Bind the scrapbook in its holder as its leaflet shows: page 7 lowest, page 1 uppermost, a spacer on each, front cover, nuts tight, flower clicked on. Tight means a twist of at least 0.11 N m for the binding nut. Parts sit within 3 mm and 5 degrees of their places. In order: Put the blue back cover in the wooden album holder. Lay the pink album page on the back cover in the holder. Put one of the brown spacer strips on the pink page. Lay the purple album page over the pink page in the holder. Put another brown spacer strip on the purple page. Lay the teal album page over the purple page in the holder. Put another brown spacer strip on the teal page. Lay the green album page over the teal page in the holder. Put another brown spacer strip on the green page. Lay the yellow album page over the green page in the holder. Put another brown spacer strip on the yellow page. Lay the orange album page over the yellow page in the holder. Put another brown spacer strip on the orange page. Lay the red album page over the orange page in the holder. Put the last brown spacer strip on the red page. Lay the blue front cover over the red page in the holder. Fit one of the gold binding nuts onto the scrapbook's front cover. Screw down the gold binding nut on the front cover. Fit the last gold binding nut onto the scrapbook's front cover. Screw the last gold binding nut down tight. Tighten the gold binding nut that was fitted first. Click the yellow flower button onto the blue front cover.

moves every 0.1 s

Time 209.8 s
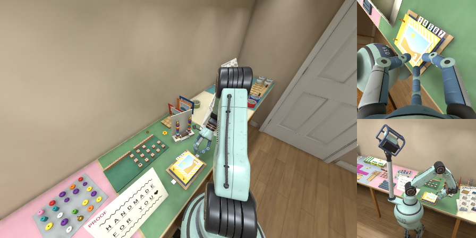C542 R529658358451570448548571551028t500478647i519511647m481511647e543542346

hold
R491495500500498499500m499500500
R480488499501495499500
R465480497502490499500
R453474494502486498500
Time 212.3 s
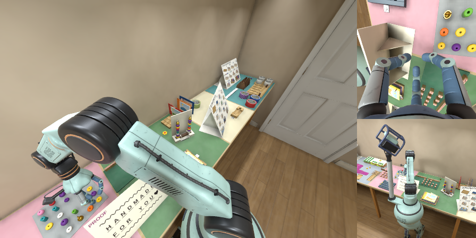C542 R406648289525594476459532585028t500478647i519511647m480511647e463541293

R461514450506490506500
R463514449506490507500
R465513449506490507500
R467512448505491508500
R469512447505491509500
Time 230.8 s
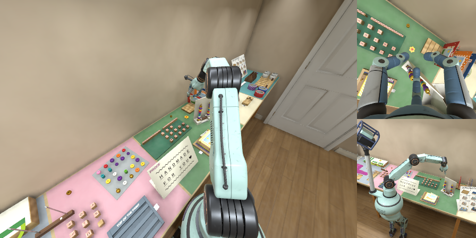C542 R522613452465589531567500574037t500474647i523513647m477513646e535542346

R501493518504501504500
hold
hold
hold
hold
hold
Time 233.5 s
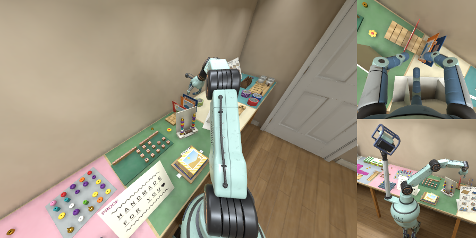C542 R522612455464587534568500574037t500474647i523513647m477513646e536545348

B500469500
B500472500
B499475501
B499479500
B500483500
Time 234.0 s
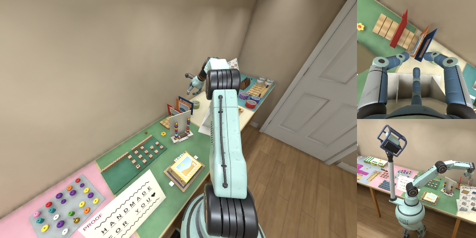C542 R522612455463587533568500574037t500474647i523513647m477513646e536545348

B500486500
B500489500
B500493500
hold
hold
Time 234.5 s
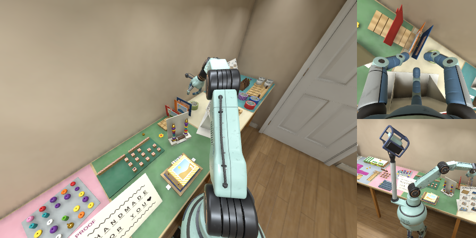C542 R522612455463587533567500574037t500474647i523513647m477513646e536545348

R499500499t500502500i499499500
R501506500t500506500i495497500m504498500
R502515500
R504528499501501500500t500506500i495497500m504498500
R505539499t500504500i496497500m504498500
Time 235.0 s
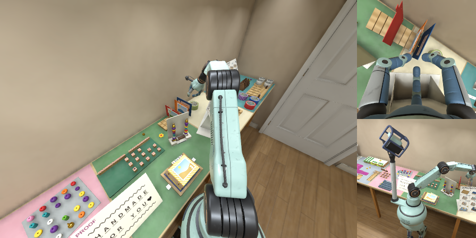C542 R523618454464587534568500573026t500480647i518511647m481511646e536545349

R504548500m504497500
R502551501t500502499i498499499m501499499
R500541501t500503499i496498499m502498499
R499528500t500501500i499500500m501499500
R499513500t500499500
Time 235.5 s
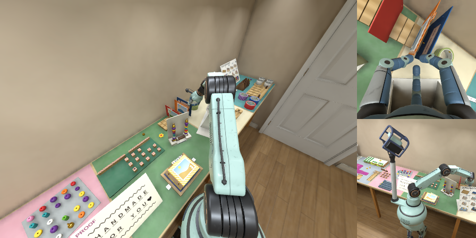C542 R524641455464587534568499573017t500484646i514508646m484509646e537553353

R500505500m501500501
R500500500
R500500500499500500500
hold
R500500500
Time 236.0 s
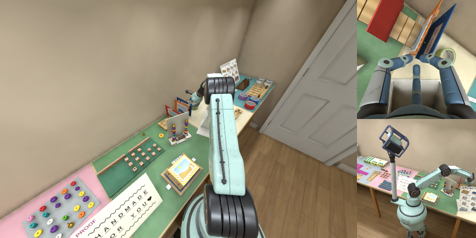C542 R524642455464587534568500573018t500482646i514508647m485509647e537554354

R500500500
R498503501
R495507503501500500500
R492513505
R491517506
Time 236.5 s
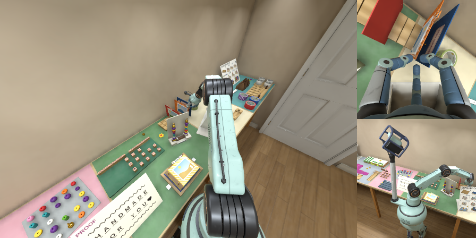C542 R521646456464587534568499573018t500482646i514508647m485509647e536556355

R491518507500500499500
R491518507
R492517507
R494515506
R496510504
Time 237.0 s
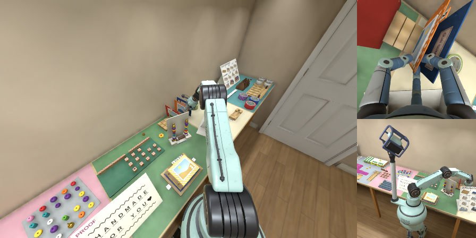C542 R517655460465587534568499573018t500482646i514508647m485509647e534563359

R498507502
hold
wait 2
Rt500504500i496497500m504497500
hold
Rt500504500i495497500m505497500
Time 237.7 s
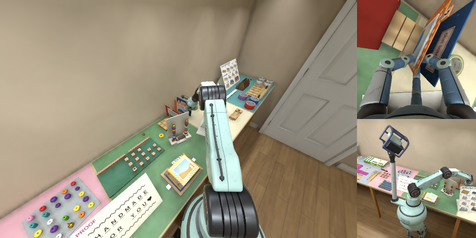C542 R517656460465587534568499573015t500484646i513507647m487508647e534565360

Rt500504501i495497500m505497500
Rt500504500i495497500m505497500
Rt500499500i499500500m505497500
Rt500503499i498498499m503498499
Rt500505498i496497498m503498498
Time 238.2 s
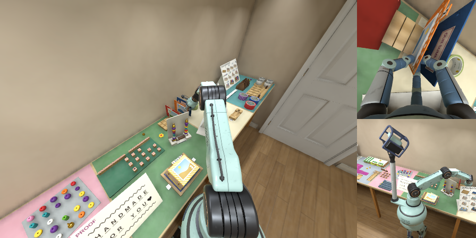C542 R517656460465587534568499573005t500487647i508505647m493505648e534565360

Rm503498497
hold
Rm502497498
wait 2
R499496500
R499490500
R500478500
R500467501
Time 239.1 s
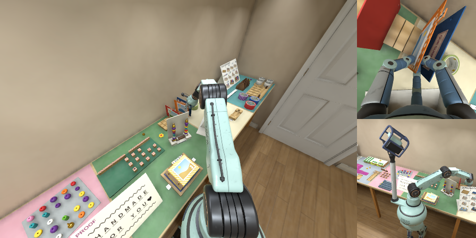C542 R517649460465587535568499573004t500487647i507505647m493505647e534562359

R499456501
R497449502
R495444504
R494441505
R496442504500500501500
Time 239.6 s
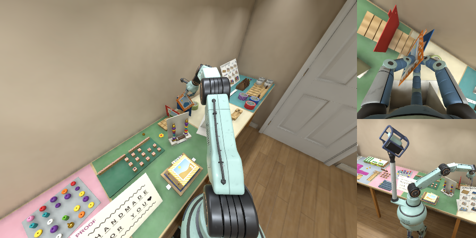C542 R515620462465587535568498573004t500488647i507505647m493505647e533554355

R500444501501499502500
R509449492502498503500
R519455482503497505500
R526460471506494509500
R528467463508491513500
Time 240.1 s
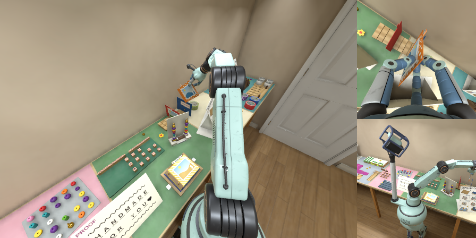C542 R523595453453580538563500578003t500488647i507504647m493504646e538541346

R524473459511488518500
R518479459513486521500
R513485462515488524500
R509491467515492524500
R507496477512497519500
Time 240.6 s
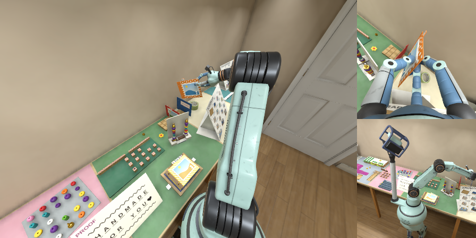C542 R529585435423547542548500588004t500488647i506505647m493505647e547528331

R506500485508499513500
R503501493504499507500
hold
hold
hold
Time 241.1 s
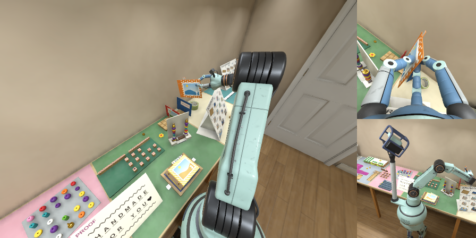C542 R531584431417534545548500588004t500488647i506505647m493505647e549528330

hold
hold
R500501500
hold
R500501500i499497498
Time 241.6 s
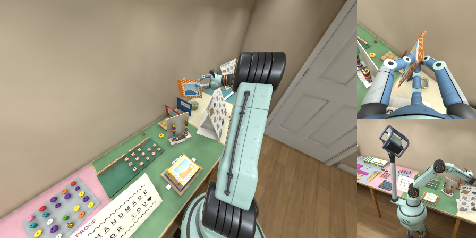C542 R531584431417534545547500588004t500488647i507505647m493505647e549528330

hold
hold
R500501499502499504500
R500503499504497510500
R501504500508495518500
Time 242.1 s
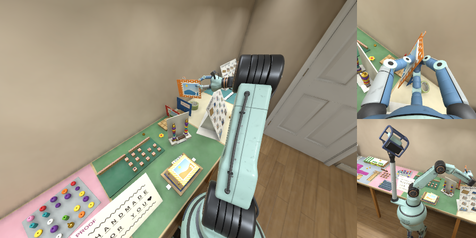C542 R530585431413524543545501589004t500488647i507505647m493505646e551530332

R502504500511493524500
R502504498513492528500
R502504497513492528500
R502503497509494522500
R502503496506496515500
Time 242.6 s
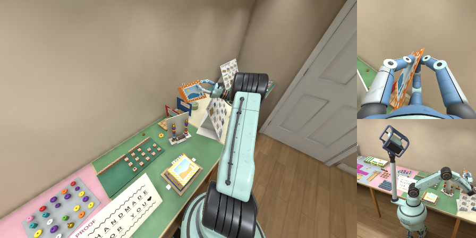C542 R531585429408477533534500594004t500488647i507505647m493505646e558547346

hold
R500500499501500503500
hold
hold
Rt500505498i496497498m504497498
R500499499t500510495i490493494m509493494
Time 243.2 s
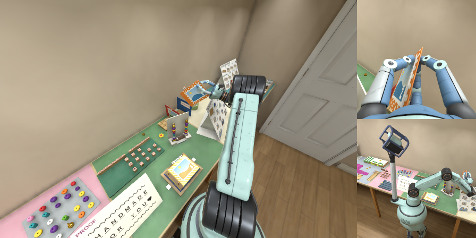C542 R532585429409472532533500594004t500488647i507505646m493505646e558549347

R503494495499499500500t500515492i484490489m516490489
R507486488498499500500t500517491i482489487m518489487
R510478475494498501500
R512475462490497501500
R508485453484496502500
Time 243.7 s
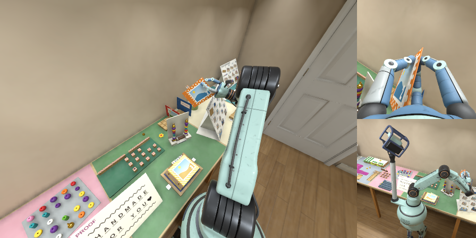C542 R536576416409474532530512595001t500489647i506505646m495505646e559539339

R501501450478494503500
R494520453475493503500
R489535458474494503500
R486544462474494503500
R485549465474494503500
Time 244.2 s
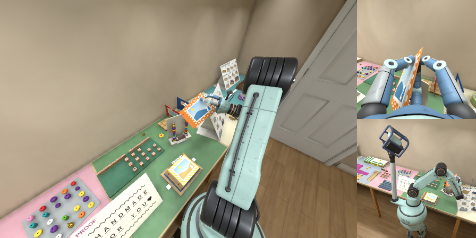C542 R531591392407484533520555581001t500489647i506505646m495505646e558531331

R484551468476495502500
R484552468477496501500
R484551468478497500500
R484550468479497500500
R484551466480497499500
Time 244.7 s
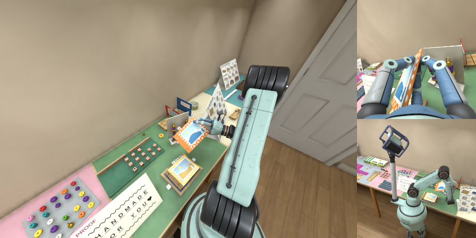C542 R523619375406495533514583553001t500489647i506505646m495505646e563538337

R485549466481497499500
R485548465481497498500
R486547464483497497500
R489543470487497497500
R492538478490498498500
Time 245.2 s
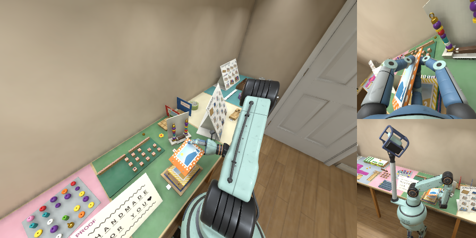C542 R516642358405506529514595529001t500489647i506505646m495505646e569552345

R495530488
R498520495498499499500
R500510499
hold
hold
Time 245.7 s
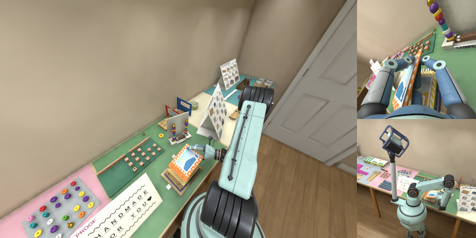C542 R515651355404508528515596525001t500489647i506505646m495505646e571560349

hold
hold
hold
R500499500
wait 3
R499501500499500500500
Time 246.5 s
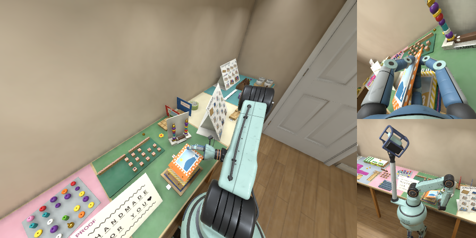C542 R515651355404508528515596525001t500489647i506505646m495505646e571560348

R498502498
R496503496498500500500
R494504495498500499500
R493505494497500499500
R493506493497500499500
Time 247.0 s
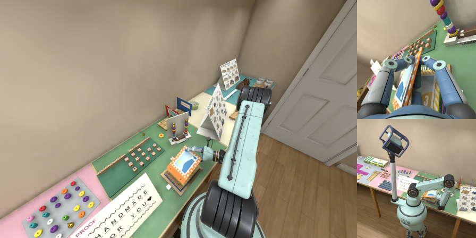C542 R512653352404510527516596521001t500489647i506505646m495505646e570561350

R493506493497500499500
R494505494
R495504496498500500500
R497503497
R498501499
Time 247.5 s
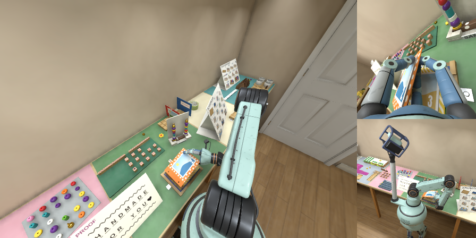C542 R510656350404512527517597517001t500489647i506505646m495505646e569563351

hold
hold
hold
R501502499
R501504499
R501505499
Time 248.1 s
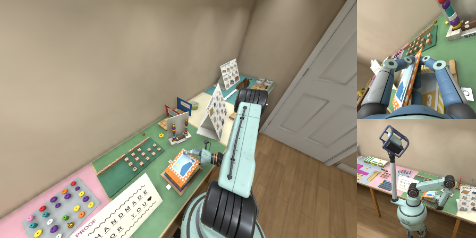C542 R510656350404512527517597518001t500489647i506505646m495505646e570564351

R500505499
R500506500
R500507500
R500508500
R500508500
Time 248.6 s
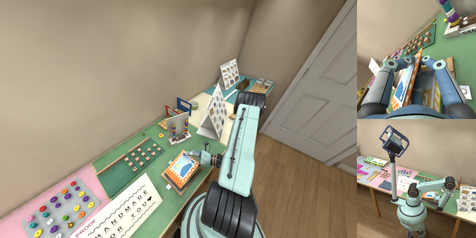C542 R510660350404512527517597518001t500489647i506505646m495505646e570568353

R500505500
hold
hold
hold
R500500500499498497500t500510495i488492493m511492493
R501500500497496493500t500502499i497498499m503498499
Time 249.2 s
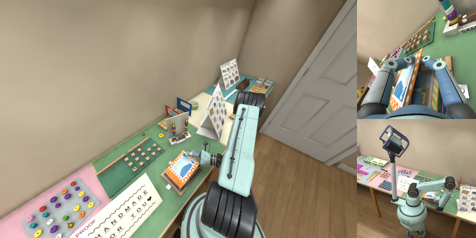C542 R510661350404513526518597517001t500489647i506505646m494505646e570568353

R503501501495495489500t500499500i501501500m499501500
R504501502494492486500t500497500i503502500m497502500
R505502502495485483500t500494499i507503499m494503499
R506503502495478480500t500489499i510505500m489505500
R507505502496471478500t500493499i509504500m490504500
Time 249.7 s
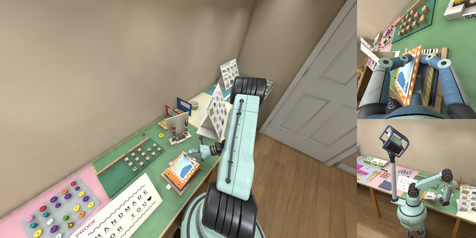C542 R512663350409541501541590516016t500481646i512508646m488509646e560551348

R508506501497467477500t500497500
R509506501498468479500i503501500
R507505501499471483500
R506505500500473488500
R505505499501477491500
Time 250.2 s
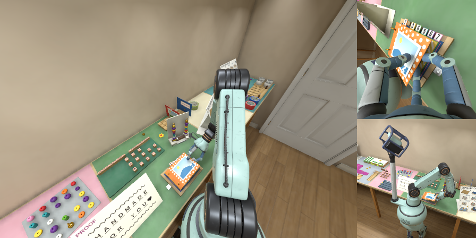C542 R518667348443568454552573544027t500478646i518511646m481511646e543544347

R506504501501484495500
R507501504500491497500
R507497505
R505493505500499500500
R503488503
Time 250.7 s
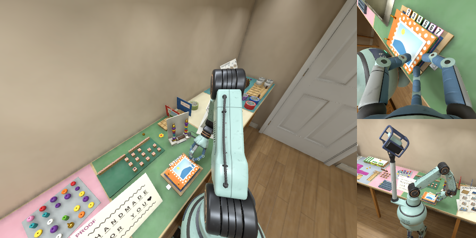C542 R521666350451570448549571550027t500478646i518511646m481511646e540544348

R501484501
R501482501
R501482501
R500486501
R500490500
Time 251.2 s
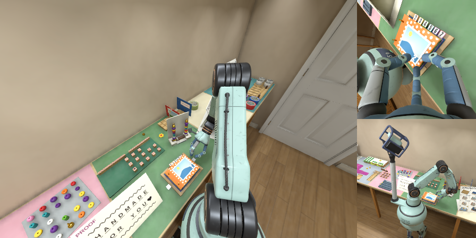C542 R522658351451570448549571550027t500478646i518511646m481511646e539538343

hold
hold
hold
hold
R491496499500497499500t500499500i501500500m499500500
R480491497501493498500
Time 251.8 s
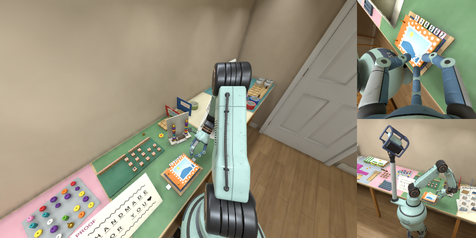C542 R521657351451570448549571550027t500478646i518511646m481511646e538537342

R465485494502487498500
R452480490502483497500
R445480486503481496500
R442482484503479496500
R441485482504479497500
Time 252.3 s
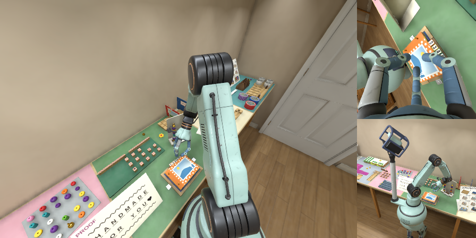C542 R496647344476576440534565568029t500477646i519511646m481511646e517529332

R440488480504479497500
R440493478505480497500
R439496477505480498500
R441499476506481499500
R442502475506482499500
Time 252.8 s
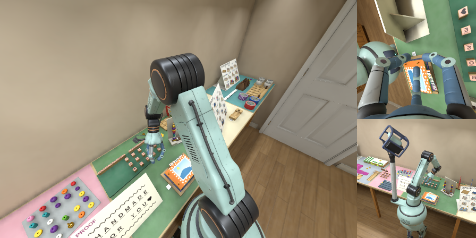C542 R465644332504582444508556582029t500477646i519511646m481511646e497528320

R443504473506483499500
R443505471507484500500
R445507470507485502500
R445508468507486502500
R447509466506487502500
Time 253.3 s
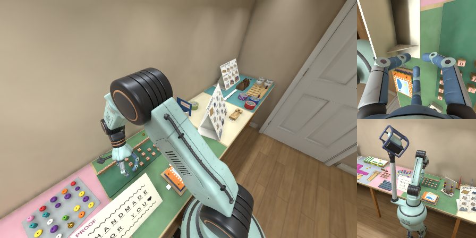C542 R435647317520589459482545588029t500477646i519511646m481511646e478534309

R448509464506487503500
R451510462506488504500
R452511460507488505500
R454511459506489505500
R455510457506489505500
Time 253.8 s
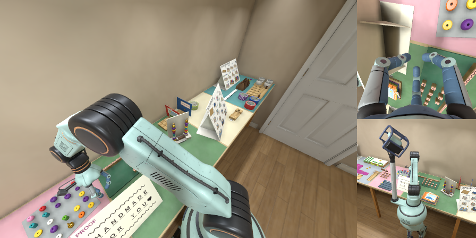C542 R409653296522594475459533585029t500477646i519511646m481511646e463542296

R457510456506490506500
R459510454506490506500
R460509452506490507500
R461509451505490508500
R464508450505491508500
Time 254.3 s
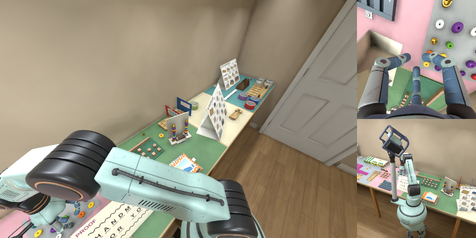C542 R386658272515598489440518578029t500477646i519511646m481511646e452553279

R466507450505491508500
R468505450505491509500
R471504453504492509500
R478502463503494507500
R486501476502497505500
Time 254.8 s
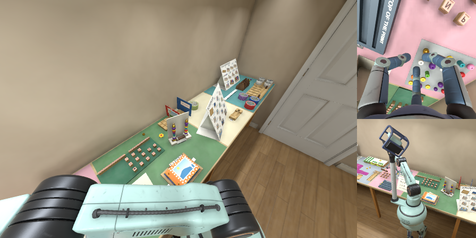C542 R370660247503600499428503569029t500477646i519511646m481511646e447564263

R493500489501498503500
hold
hold
hold
hold
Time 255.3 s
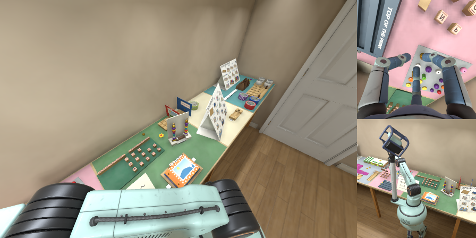C542 R368660244500600500426500568029t500477646i519511646m481511646e447565260

B500502500
B500505500
B500509500
B500514500
B500518499
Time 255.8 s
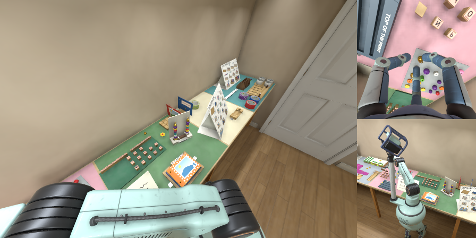C542 R368660244500600500426500568029t500477646i519511646m481511646e448565261

B500522499
B500525499
B500528500
B501530500
B501533499
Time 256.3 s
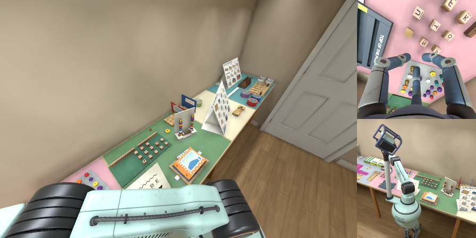C542 R368660244500600500426500568029t500477646i519511646m481511646e447565261

B500535499
B500536499
B500537499
B500538499
B500539499
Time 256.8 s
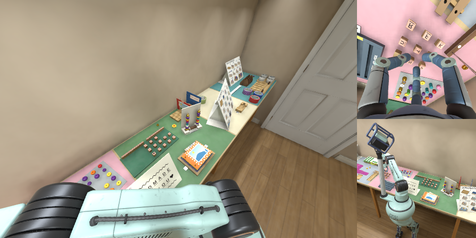C542 R368660244500600500426500568029t500477646i519511646m481511646e447565260

B501539499
B501537499
B500536499
B500535499
B500533499
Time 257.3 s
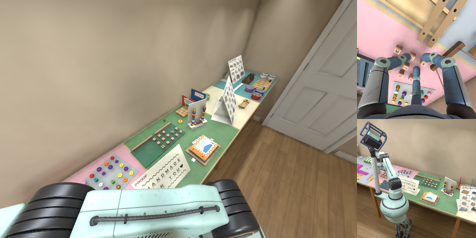C542 R368660244500600500426500568029t500477646i519511646m481511646e448565262

B500530500
B500528500
B501525499
B501522499
R500500500 B500518500
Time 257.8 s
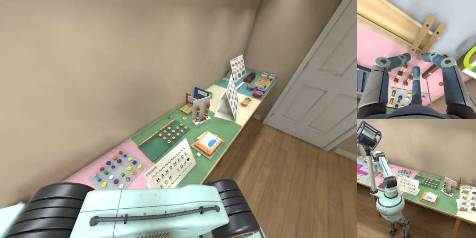C542 R369660244500600500426500568029t500477646i519511646m481511646e448565261

B500514500
B500510500
B500506500
hold
hold
